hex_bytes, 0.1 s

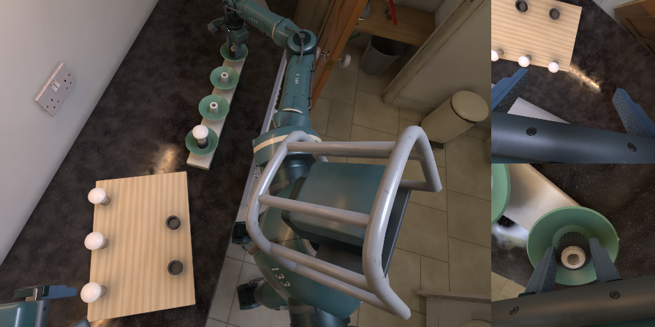R 10 819 833, 2 100 2, -60 0 80, 41. L -211 428 -80, 0 100 0, 13 0 -99, 110. Base. Camera 903, 6 92 39, 100 -7 0

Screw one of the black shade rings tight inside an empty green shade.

8008008008027F9AA7ABF800800800800800800000800800800
